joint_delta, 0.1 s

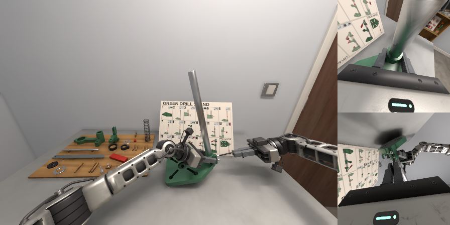R joints 77 66 -94 64 -12 81 86, 487 -321 119, 13 95 -27, -97 19 18, 4. L joints 59 2 -65 71 -95 39 -29, 502 -215 94, 15 -91 -39, -97 -20 9, 38. Torso joints 355. Base. Head -5 21. Camera 134 -8 447, 93 -8 -36, -8 -100 0

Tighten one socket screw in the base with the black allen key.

R469497552494474507250496 L499502501504501498498463 B500500500 E500500
